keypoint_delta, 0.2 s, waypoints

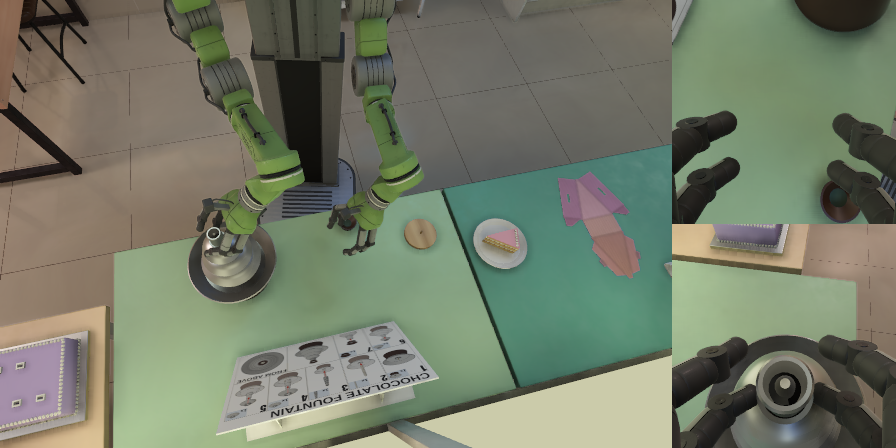R -251 776 300, -65 71 -27, -40 -1 92, 46, tips 19 -31 146, 18 31 147, -18 26 146, -18 -25 145. L 44 891 357, -44 86 -24, -49 0 87, 64, tips 19 40 147, 18 -40 146, -18 -40 147, -18 40 146. Base. Camera 1820, 2 92 40, 100 -3 0

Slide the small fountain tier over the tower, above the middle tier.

R500500500503500497499500505t500499500i500501500m500486494r500513495 L500500500498500504502500496t500500500i500500500m500500500r500500500 B500500500
